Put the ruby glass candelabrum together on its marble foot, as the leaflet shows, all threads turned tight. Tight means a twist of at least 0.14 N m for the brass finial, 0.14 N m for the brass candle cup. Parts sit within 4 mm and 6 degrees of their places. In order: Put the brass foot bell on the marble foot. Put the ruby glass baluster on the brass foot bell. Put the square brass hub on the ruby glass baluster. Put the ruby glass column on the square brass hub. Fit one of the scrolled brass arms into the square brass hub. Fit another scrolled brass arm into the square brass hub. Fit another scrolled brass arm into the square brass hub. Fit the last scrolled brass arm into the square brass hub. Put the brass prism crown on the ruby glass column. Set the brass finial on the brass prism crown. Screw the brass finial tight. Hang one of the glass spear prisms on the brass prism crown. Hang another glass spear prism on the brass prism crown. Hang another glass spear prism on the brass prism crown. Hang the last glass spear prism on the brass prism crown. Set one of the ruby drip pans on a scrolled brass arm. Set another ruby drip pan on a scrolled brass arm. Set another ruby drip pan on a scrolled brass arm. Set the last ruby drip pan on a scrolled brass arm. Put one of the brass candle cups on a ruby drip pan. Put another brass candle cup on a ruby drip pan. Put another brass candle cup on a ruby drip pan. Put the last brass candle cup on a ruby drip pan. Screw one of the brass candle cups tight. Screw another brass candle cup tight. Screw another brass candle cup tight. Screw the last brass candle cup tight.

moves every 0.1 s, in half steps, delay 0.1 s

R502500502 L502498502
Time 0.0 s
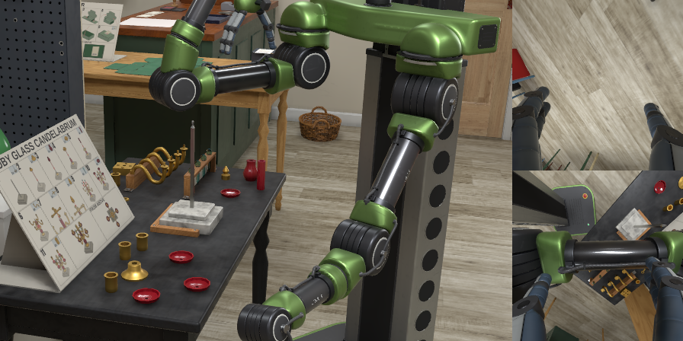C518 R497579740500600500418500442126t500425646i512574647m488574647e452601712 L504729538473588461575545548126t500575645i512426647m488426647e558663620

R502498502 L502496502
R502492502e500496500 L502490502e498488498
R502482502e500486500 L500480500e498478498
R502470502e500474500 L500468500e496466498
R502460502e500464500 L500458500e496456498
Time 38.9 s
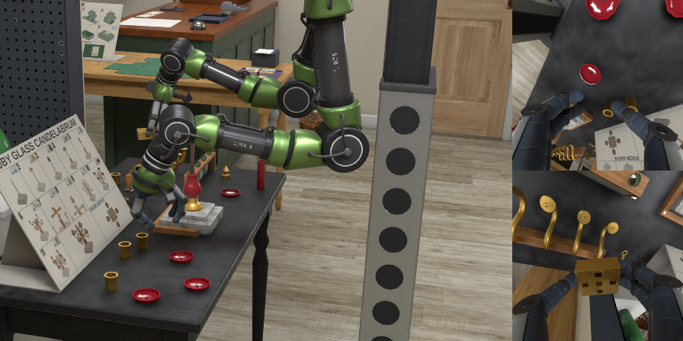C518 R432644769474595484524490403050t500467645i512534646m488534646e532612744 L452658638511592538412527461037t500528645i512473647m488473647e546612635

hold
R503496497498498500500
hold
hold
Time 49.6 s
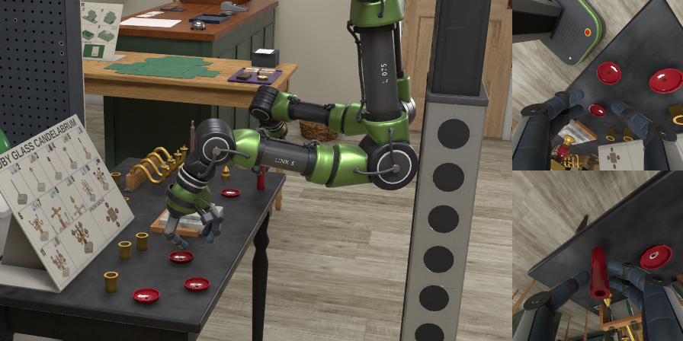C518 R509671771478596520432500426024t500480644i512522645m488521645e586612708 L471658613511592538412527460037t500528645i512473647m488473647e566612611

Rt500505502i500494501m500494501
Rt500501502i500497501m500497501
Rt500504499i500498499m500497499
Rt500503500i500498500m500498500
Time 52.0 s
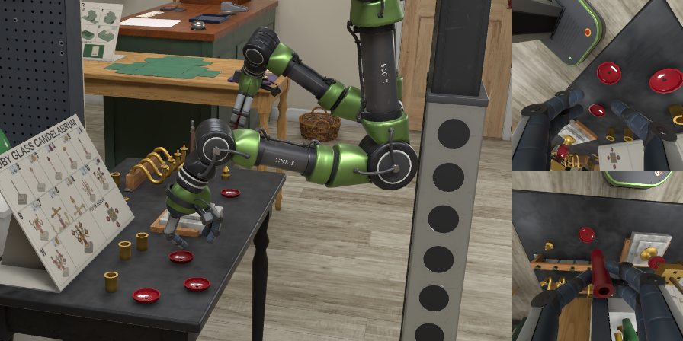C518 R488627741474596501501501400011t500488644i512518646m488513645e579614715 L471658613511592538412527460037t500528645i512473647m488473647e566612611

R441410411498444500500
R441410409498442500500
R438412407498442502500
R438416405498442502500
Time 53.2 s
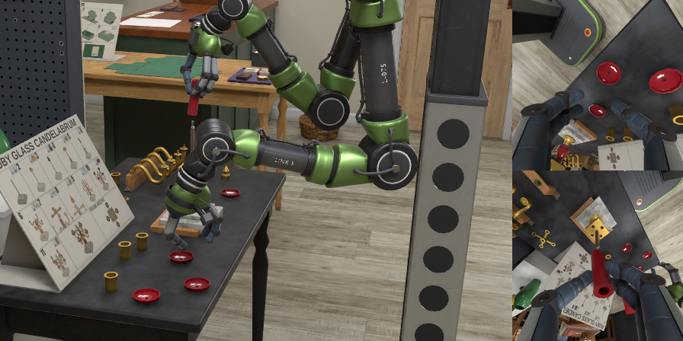C518 R464600703479596480570500429011t500488644i512518646m488513645e545611711 L471658613511592538412527460037t500528645i512473647m488473647e566612611

hold
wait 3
R504500501
hold
hold
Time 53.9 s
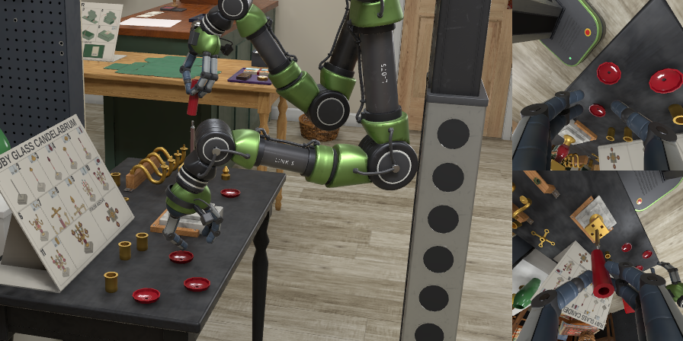C518 R464600703479596479570500428011t500487644i512518646m488513645e546611711 L471658613511592538412527460037t500528645i512473647m488473647e566612611

hold
R498508502500500490500
R497518503498500480500
R495526503498500480500
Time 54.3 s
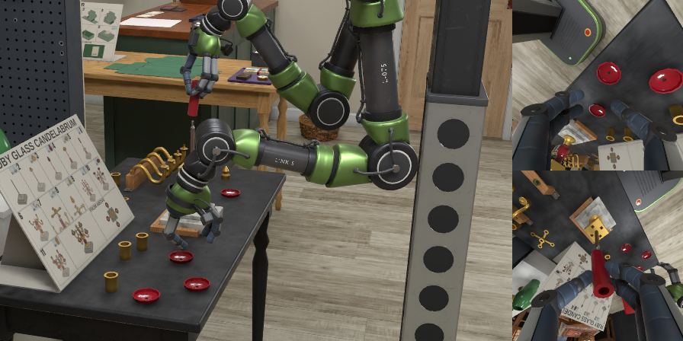C518 R464602703483596479570497428011t500487644i512518646m488513645e544610711 L471658613511592538412527460037t500528645i512473647m488473647e566612611

R498530500
R502530500
R504534499i500481492
R504548501
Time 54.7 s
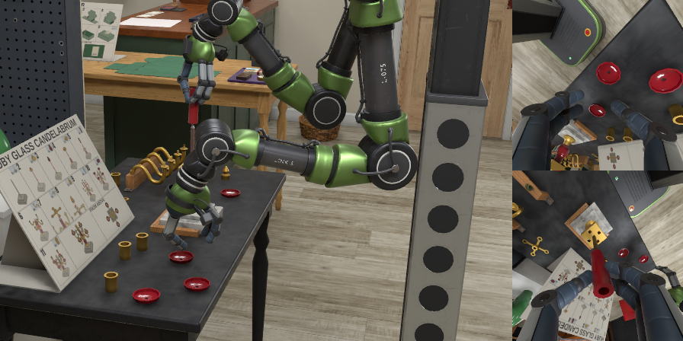C518 R463607703488597478569492429011t500487644i512518646m488513645e545610712 L471658613511592538412527460037t500528645i512473647m488473647e566612611

R502568502
R502586502
R504596501
R504588501
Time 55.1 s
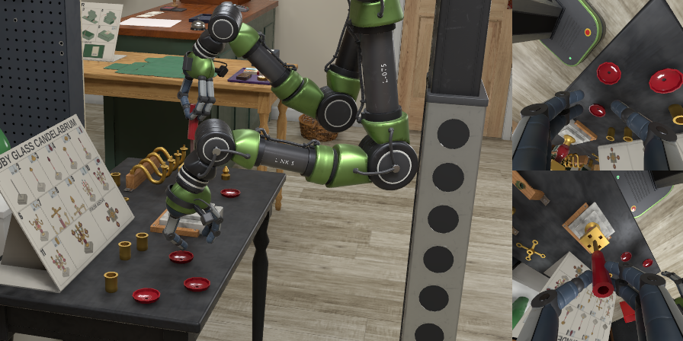C518 R463619703488597478570492429010t500487644i512518646m488512645e553612713 L471658612511592538412527460037t500528645i512473647m488473647e566612611

R507578503
R507558505
R509542504
R509526504
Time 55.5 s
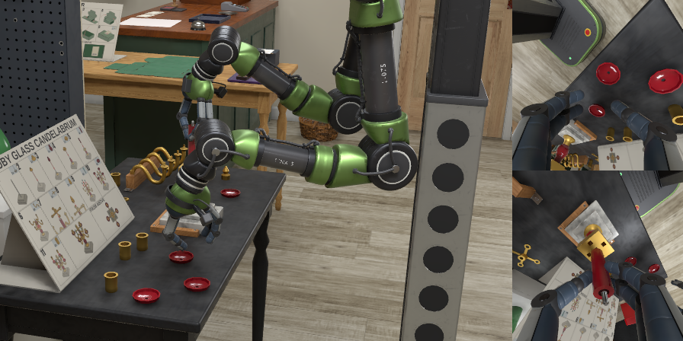C518 R463630703488597478570493428011t500487644i512518646m488513646e559613714 L471658612511592538412527460037t500528645i512473647m488473647e566612611

hold
hold
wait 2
Rt500510496i500486494m500493497
R508500506t500504499i500495499m500498499
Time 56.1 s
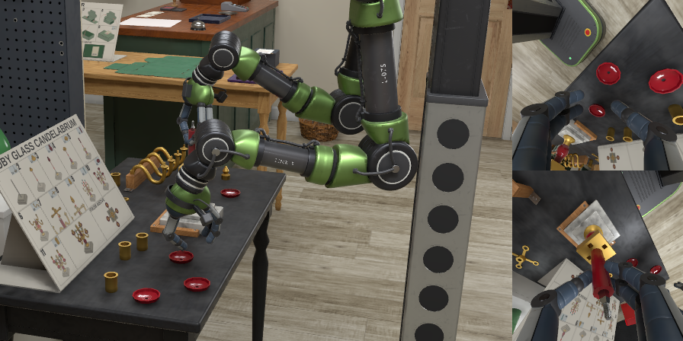C518 R463632703488597478569493428011t500487644i512517646m488512646e559613714 L471658612511592538412527460037t500528645i512473647m488473647e566612611

Rt500499500i500501500m500501500
R510498508t500498500i500502500m500502500
R518490516t500497500i500503500m500503500
R530478526t500496500i500504500m500504500
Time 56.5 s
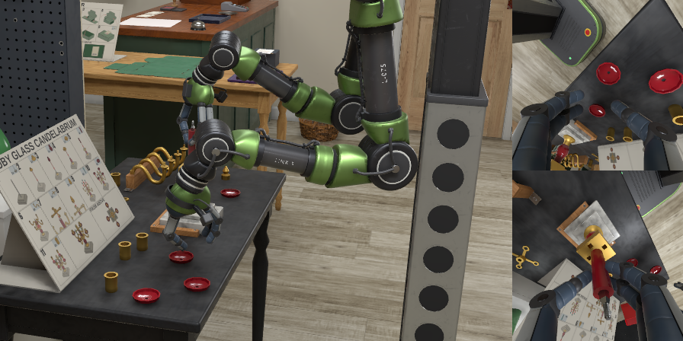C518 R464632703488597478569493428017t500484645i512519646m488517647e560614714 L471658612511592538412527460037t500528645i512473647m488473647e566612611

R538462534t500492500i500505500m500507499
R540456540496504501500i500503500m500506499
R532462544484522502500t500494501
R523472546470542503500m500502501
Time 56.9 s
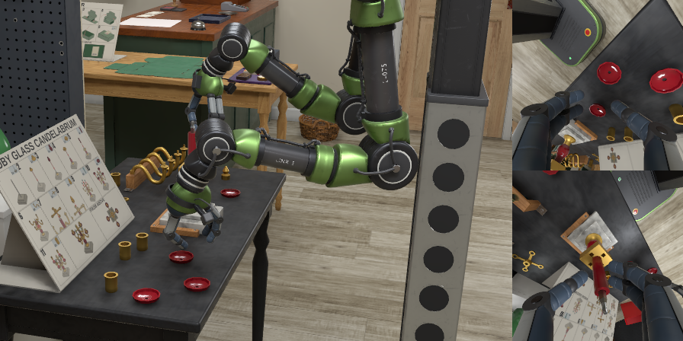C518 R470625709487596476567491427030t500476645i512523646m488524646e563614715 L472658613511592538412527460037t500528645i512473647m488473647e566612611

R510486545458560503500
R500498545453568502500
R489508543451570503500
R483514543449570503500i500501500
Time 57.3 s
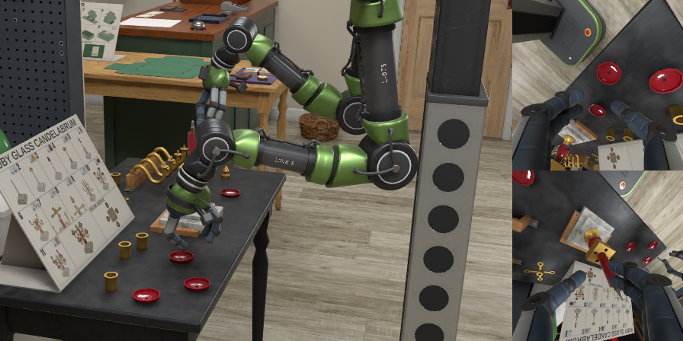C518 R470624716474588460538471412032t500475646i512523646m488524647e565614716 L471658613511592538412527460037t500528645i512473647m488473647e566612611

R476518540449570503500
R474522541449570503500
R472524541449570503500
R470526541449570503500
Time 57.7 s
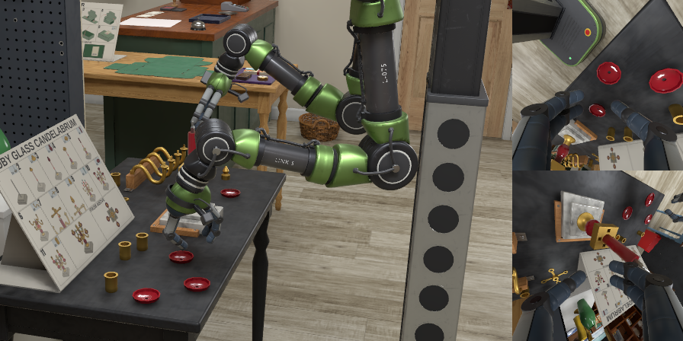C518 R465627723454574450504446416032t500475646i512524646m488524647e567614717 L471658613511592538412527460037t500528645i512473647m488473647e566612611

R470528540449568503500
R468528540449568501500
R468530540447568502500
R466530542447568502500
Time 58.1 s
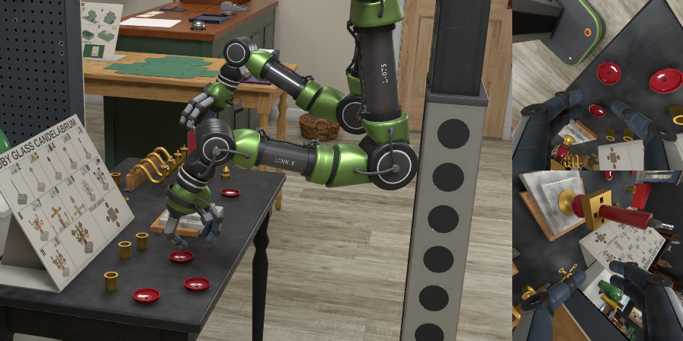C518 R459632730434558453475424440032t500475646i512524646m488524647e568614717 L471658613511592538412527460037t500528645i512473647m488473647e566612611

R466530540447568502500
R466530540447568500500
R466528540445568500500
R466528540445566500500
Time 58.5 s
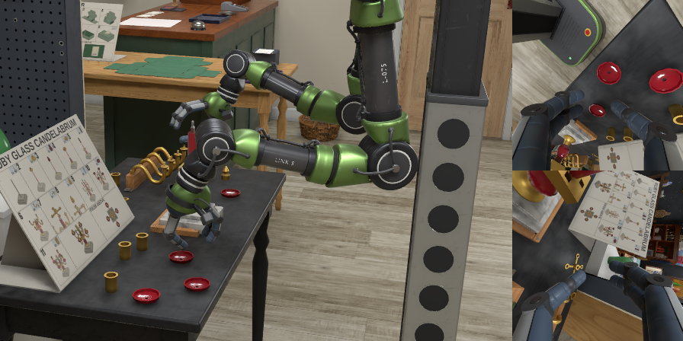C518 R452637737418545466460411479032t500475646i512524646m488524647e568614717 L471658613511592538412527460037t500528645i512473647m488473647e566612611

R464530543445566500500
R464530541443566501500
R464530541443566501500
R466530540443564501500
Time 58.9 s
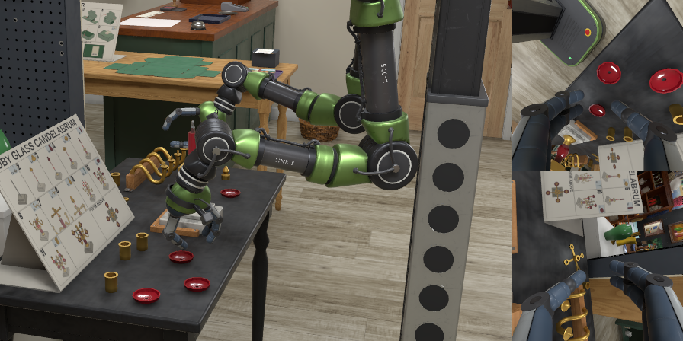C518 R446642744408537486460412524032t500475646i512524646m488524647e567614717 L471658613511592538412527460037t500528645i512473647m488473647e566612611

R466530540443564502500
R464530541443564502500
R464532541441564503500
R466532540441564501500
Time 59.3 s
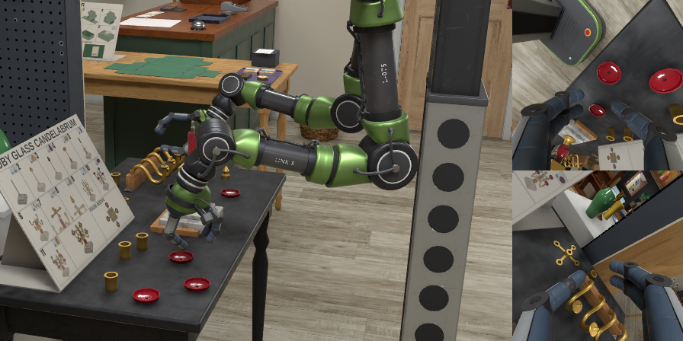C518 R439647751407535508477426563032t500475646i512524646m488524647e564614719 L471658613511592538412527460037t500528645i512473647m488473647e566612611

R468534540441562501500
R468534538441562503500
R469538536441562503500
R473542533441562503500
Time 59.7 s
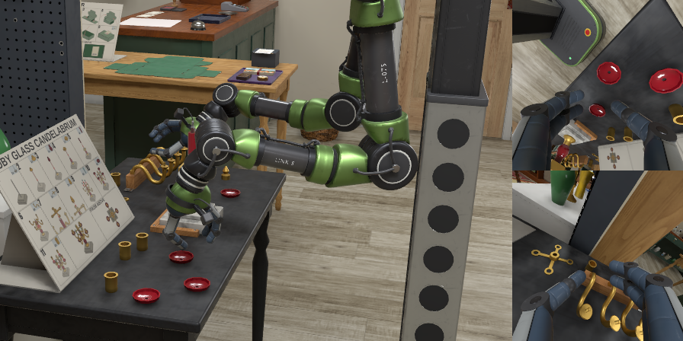C518 R434653758413541528506452588032t500475646i512524646m488524647e560613720 L471658613511592538412527460037t500528645i512473647m488473647e566612611

R474548530441562501500
R479552525443560501500
R485554518457544501500
R494550510474528502500
